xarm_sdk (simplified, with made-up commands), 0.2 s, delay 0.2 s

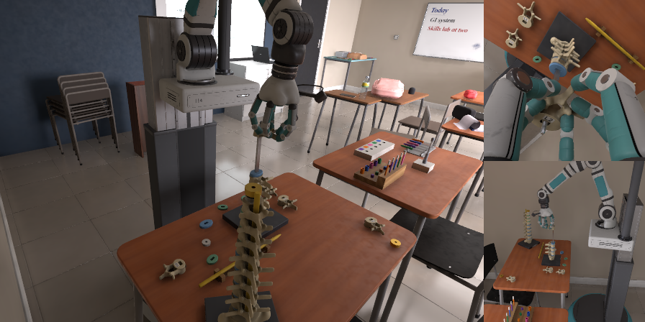R 488 -3 312, -12 -1 -99, -20 -98 3, 29, tips 0 -21 143, 25 -8 146, 10 13 142, -14 26 146, -27 -13 146. Base. Camera 1011 -488 574, -72 54 -44, 58 81 5
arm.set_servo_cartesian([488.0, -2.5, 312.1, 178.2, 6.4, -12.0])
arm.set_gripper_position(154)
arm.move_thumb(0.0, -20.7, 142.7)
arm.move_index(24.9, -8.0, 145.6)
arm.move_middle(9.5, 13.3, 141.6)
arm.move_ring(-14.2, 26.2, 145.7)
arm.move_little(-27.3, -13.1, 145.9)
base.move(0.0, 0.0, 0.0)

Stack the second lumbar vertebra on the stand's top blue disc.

arm.set_servo_cartesian([487.9, -2.6, 234.0, 178.2, 6.3, -12.0])
arm.set_gripper_position(76)
arm.move_index(15.9, -5.1, 141.9)
arm.move_middle(8.8, 12.8, 141.6)
arm.move_ring(-10.6, 15.0, 141.6)
arm.move_little(-17.6, -6.1, 141.8)
base.move(0.1, 0.0, 0.0)
